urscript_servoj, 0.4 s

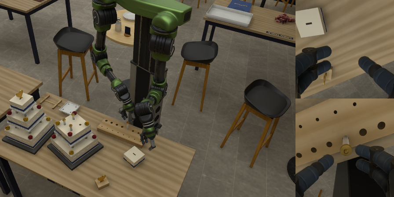R joints -72 -24 109 16 -48 155, 149 61 861, 0 0 -100, 1 -100 0, 30, tips 0 -24 145, 12 23 146, -12 23 147. L joints 22 -14 131 -29 -88 -137, 350 389 1032, 0 0 -100, 31 95 0, 38, tips 0 28 145, 12 -27 146, -12 -27 147. Torso joints 768. Base. Camera 1208 977 2293, -61 -44 -66, -64 77 7
servoj([-1.2534, -0.4120, 1.8988, 0.2829, -0.8367, 2.6971]) # right
rq_move(194) # right
set_thumb([0.000, -0.024, 0.145]) # right
set_index([0.012, 0.023, 0.146]) # right
set_middle([-0.012, 0.023, 0.147]) # right
servoj([0.3869, -0.2521, 2.2830, -0.5106, -1.5374, -2.3887]) # left
rq_move(179) # left
set_thumb([0.000, 0.028, 0.145]) # left
set_index([0.012, -0.027, 0.146]) # left
set_middle([-0.012, -0.027, 0.147]) # left
set_torso([0.768])
set_base([0.000, 0.000, 0.0000])

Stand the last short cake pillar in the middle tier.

servoj([-1.2592, -0.3969, 1.8082, 0.3003, -0.7639, 2.6632]) # right
rq_move(195) # right
set_thumb([0.000, -0.023, 0.145]) # right
set_index([0.012, 0.022, 0.147]) # right
rq_move(178) # left
set_thumb([0.000, 0.029, 0.145]) # left
set_middle([-0.012, -0.027, 0.146]) # left
set_base([0.000, 0.000, -0.0002])
